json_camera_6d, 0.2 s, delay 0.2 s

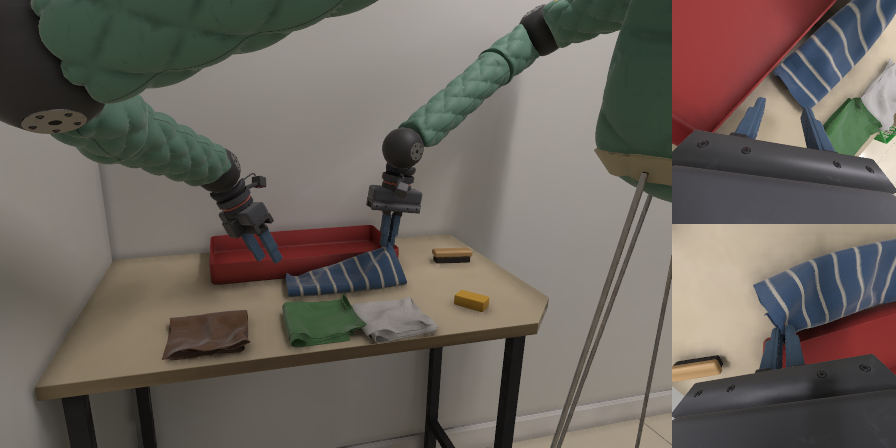R 116 38 1058, -13 96 25, -97 -7 -24, 7. L -145 66 992, 40 82 41, 69 2 -72, 51. Base. Camera 417, 0 -96 -28
{"right": {"position": [0.116, 0.038, 1.058], "rotation": [0.217, 0.270, -0.938, -0.967, -0.070, -0.244], "gripper": 0.007}, "left": {"position": [-0.145, 0.066, 0.992], "rotation": [0.597, -0.574, 0.560, 0.693, 0.018, -0.720], "gripper": 0.051}, "base": [0.000, 0.000, 0.000]}

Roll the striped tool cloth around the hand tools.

{"right": {"position": [0.117, 0.034, 1.044], "rotation": [0.217, 0.270, -0.938, -0.967, -0.069, -0.244], "gripper": 0.007}, "left": {"position": [-0.149, 0.072, 0.993], "rotation": [0.707, -0.638, 0.307, 0.488, 0.126, -0.863], "gripper": 0.057}, "base": [0.000, 0.000, 0.000]}
